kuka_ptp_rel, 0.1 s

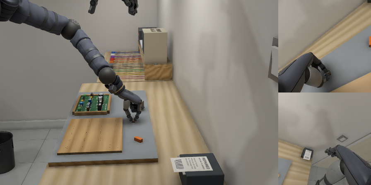R joints 104 12 -74 82 -114 96 -115, 591 12 528, 0 0 -100, 100 0 0, 96, tips 15 -12 123, 21 106 124, 4 106 125, -13 107 122, -28 104 102. L joints 43 60 -82 89 21 -45 85, 524 391 36, 0 0 -100, -93 -36 0, 0, tips 15 -37 124, 16 -55 125, 7 -44 68, -10 -41 61, -22 -40 55. Torso joints 832. Camera 878 -752 585, -26 91 -34, 96 27 -2

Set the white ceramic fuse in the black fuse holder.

L: PTP_REL {A1 0.08, A2 0.27, A3 0.08, A4 0.45, A5 0.15, A6 -0.22, A7 -0.10}
